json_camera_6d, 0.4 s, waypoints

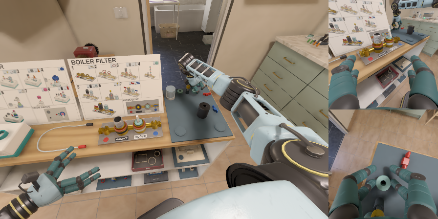R 206 -133 792, 44 43 79, 40 69 -60, 27, tips 19 -22 131, 19 21 130, -19 24 131, -19 -24 131. L -279 182 434, 50 -41 77, 85 40 -34, 112, tips 19 66 131, 19 -66 131, -19 -66 131, -19 66 131. Base. Head -27 49. Camera 546, 0 -66 -75
{"right": {"position": [0.206, -0.133, 0.792], "rotation": [0.805, -0.580, -0.126, 0.403, 0.690, -0.601], "gripper": 0.027, "thumb": [0.019, -0.022, 0.131], "index": [0.019, 0.021, 0.130], "middle": [-0.019, 0.024, 0.131], "ring": [-0.019, -0.024, 0.131]}, "left": {"position": [-0.279, 0.182, 0.434], "rotation": [0.164, -0.823, -0.544, 0.853, 0.396, -0.341], "gripper": 0.112, "thumb": [0.019, 0.066, 0.131], "index": [0.019, -0.066, 0.131], "middle": [-0.019, -0.066, 0.131], "ring": [-0.019, 0.066, 0.131]}, "base": [0.000, 0.000, 0.000], "head": [-0.469, 0.851]}

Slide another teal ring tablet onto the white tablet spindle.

{"right": {"position": [0.206, -0.140, 0.782], "rotation": [0.804, -0.583, -0.115, 0.413, 0.688, -0.596], "gripper": 0.028, "thumb": [0.019, -0.022, 0.131], "index": [0.019, 0.022, 0.131], "middle": [-0.019, 0.022, 0.131], "ring": [-0.019, -0.022, 0.131]}, "left": {"position": [-0.279, 0.183, 0.434], "rotation": [0.163, -0.823, -0.544, 0.856, 0.392, -0.337], "gripper": 0.112, "thumb": [0.019, 0.066, 0.131], "index": [0.019, -0.066, 0.131], "middle": [-0.019, -0.066, 0.131], "ring": [-0.019, 0.066, 0.131]}, "base": [0.000, 0.001, 0.001], "head": [-0.469, 0.851]}
